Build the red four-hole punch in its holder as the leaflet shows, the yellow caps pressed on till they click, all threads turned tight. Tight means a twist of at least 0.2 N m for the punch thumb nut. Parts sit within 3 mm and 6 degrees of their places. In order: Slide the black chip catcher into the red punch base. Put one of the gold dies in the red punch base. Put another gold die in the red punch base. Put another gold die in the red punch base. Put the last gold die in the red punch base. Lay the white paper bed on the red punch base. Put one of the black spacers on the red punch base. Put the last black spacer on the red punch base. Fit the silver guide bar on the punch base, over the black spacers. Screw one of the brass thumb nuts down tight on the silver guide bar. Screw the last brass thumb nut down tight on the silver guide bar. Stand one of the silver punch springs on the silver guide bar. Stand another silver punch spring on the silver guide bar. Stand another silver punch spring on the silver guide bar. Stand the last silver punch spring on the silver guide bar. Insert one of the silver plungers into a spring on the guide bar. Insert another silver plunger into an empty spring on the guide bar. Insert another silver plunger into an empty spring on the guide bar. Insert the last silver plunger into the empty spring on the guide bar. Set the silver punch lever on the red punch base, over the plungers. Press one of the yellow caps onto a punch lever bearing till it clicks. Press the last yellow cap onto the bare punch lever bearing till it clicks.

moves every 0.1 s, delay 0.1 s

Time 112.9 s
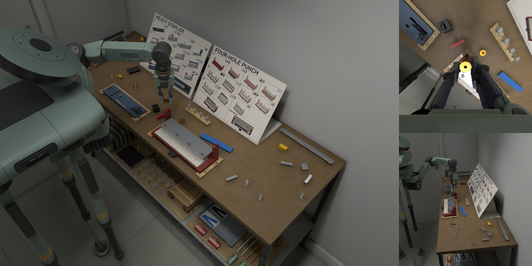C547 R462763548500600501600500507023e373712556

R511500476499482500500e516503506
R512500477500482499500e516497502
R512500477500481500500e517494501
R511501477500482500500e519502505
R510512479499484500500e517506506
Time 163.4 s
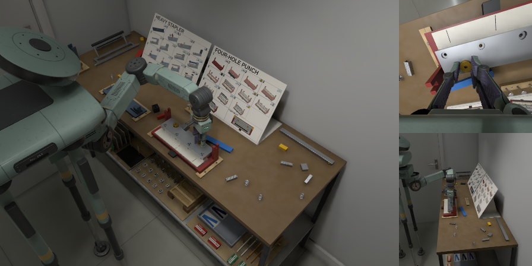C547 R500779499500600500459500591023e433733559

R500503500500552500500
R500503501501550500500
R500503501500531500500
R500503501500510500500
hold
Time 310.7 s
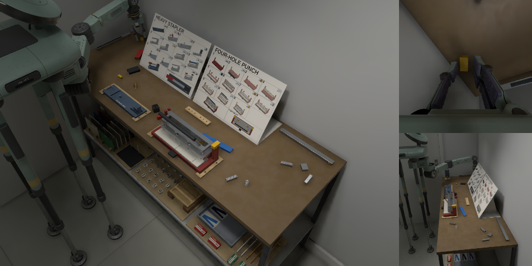C547 R409790726510599510403512478033e351740647

R502510502
R501506501
hold
hold
R500500500500500500467
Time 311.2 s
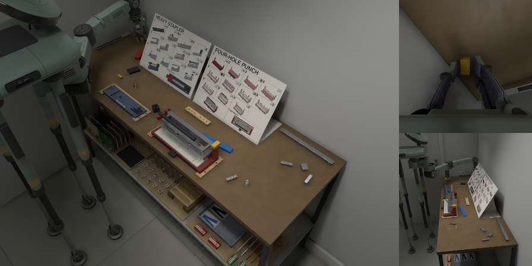C547 R410794727510599510403512479033e353742647

hold
hold
hold
hold
hold
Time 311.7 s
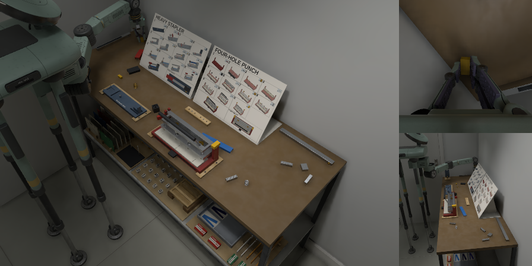C547 R410794727510599510403512479019e353742647

hold
hold
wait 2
R500487500
R500473500
R500458500
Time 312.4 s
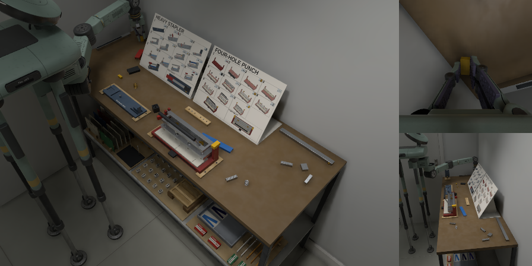C547 R410791727510599510403512479019e353741647

R500451498
R500449493500501500500
R502453484500502500500
R503468469499505500500
R503485455499507500500
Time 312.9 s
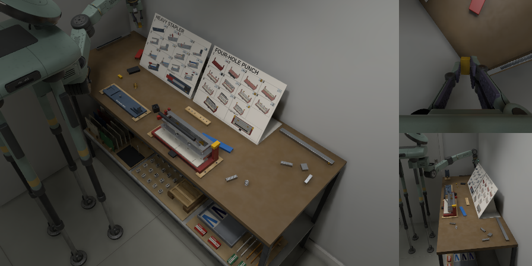C547 R411765722510599510402512482019e354729646

R503496448499508500500
R504499445498508500500
R504500445498508500500e471506493
R504500446498508500500
R504500445499508500500
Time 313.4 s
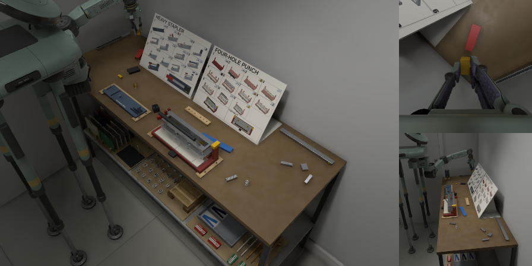C547 R413763693511599509401512496019e334728641

R504500445499508500500
R504500446498508500500
R505500446498509500500
R505500445498509500500
R504500445498508501500
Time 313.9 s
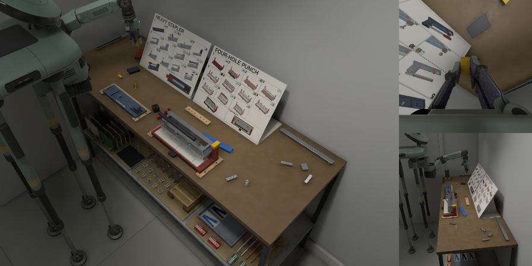C547 R415763664512599507401511512019e324729638

R505500445499508501500
R505500445499508500500
R506499445499509500500
R507499445498509500500
R510499446498508500500
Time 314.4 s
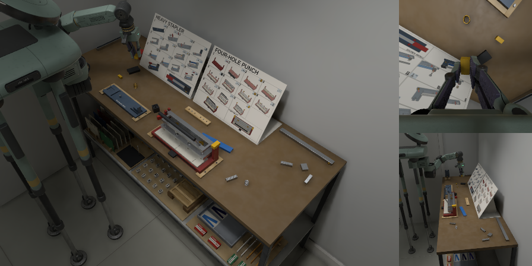C547 R417762634512599505404510527019e323727637

R513499447499508500500
R517500447499509500500
R520500449499509499500
R523499450499508499500
R525498451499508499500
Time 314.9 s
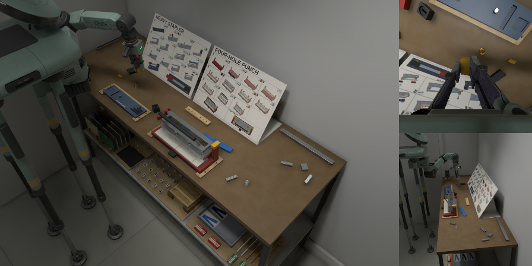C547 R426762606512599503409510541019e336721640

R527499451499509499500e548480502
R528499452499509499500e552483500
R528499452499508499500e561497501
R528499452499508499500e563500497
R528499453499508500500e564501493
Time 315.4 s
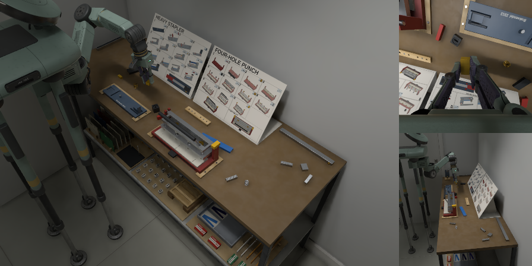C547 R440761579513599500417511555019e364713641

R527498453499508499500e564504488
R528499452499508499500
R528499453499508499500e557501478
R527499453499508499500e558509475
R524502458500507499500
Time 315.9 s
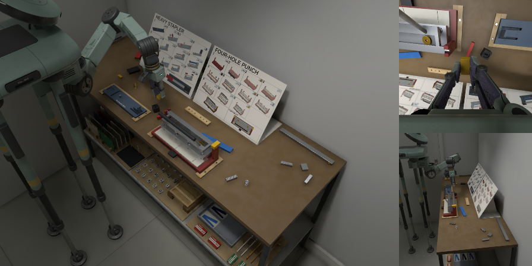C547 R455760553513599498426511567019e398713633

R516511472500505499500
R508517488
R502513497499501499500
hold
hold
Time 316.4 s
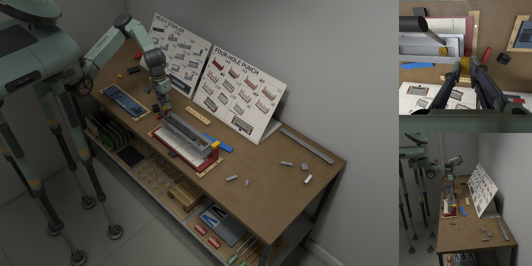C547 R461766543514599497431512571019e413715625

hold
R501505501
R501510502
R501510502
R500509501
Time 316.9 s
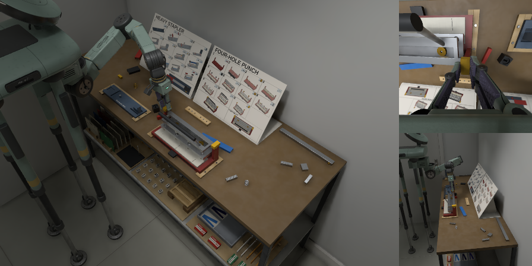C547 R461768544514599497431512571019e413716626

hold
hold
hold
R500504500
R500507500
R500507500
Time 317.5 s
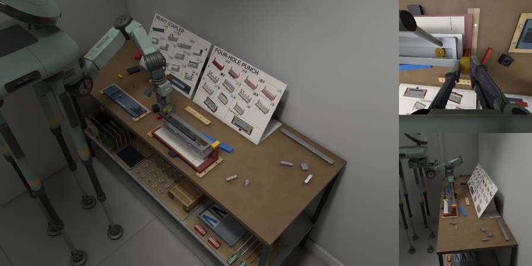C547 R461770544514599497431512571019e413717626

hold
hold
R500502500
R500499500
R500498500
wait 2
R500498500500500500510
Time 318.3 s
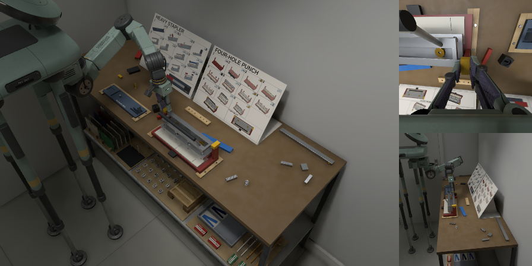C547 R461770544513599497431511571019e413717626

R500498500500500500509
hold
hold
R500495500
R500486500
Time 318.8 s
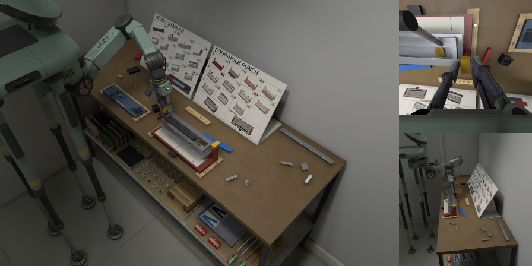C547 R461769544513599497431511571028e413717626

R500476502500500500532
R500468504
R499463509
R498465515
R498471517
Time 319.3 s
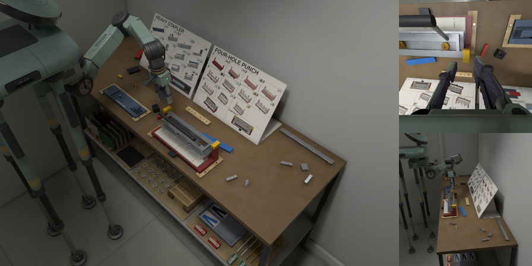C547 R461756546514599497431512571040e410712625

R499480514
R500488509
R499495504
hold
hold
